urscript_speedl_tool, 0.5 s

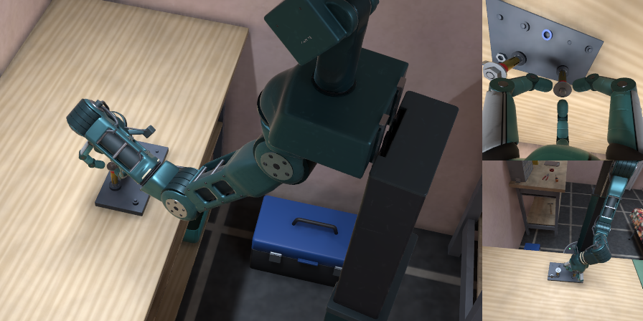R -233 1344 1137, 0 100 0, -42 0 -91, 35, tips 0 -26 136, 22 13 136, -22 13 136. Base. Camera 1432, 4 75 66, 100 -5 0

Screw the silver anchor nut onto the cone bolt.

speedl(in_tool([0.008, -0.032, -0.065, 0.00, 0.01, 0.05]), a=5)
rq_move(164)
set_thumb([0.000, -0.019, 0.010])
set_index([0.020, 0.010, 0.014])
set_middle([-0.021, 0.012, 0.014])
set_base([0.000, 0.000, 0.000])
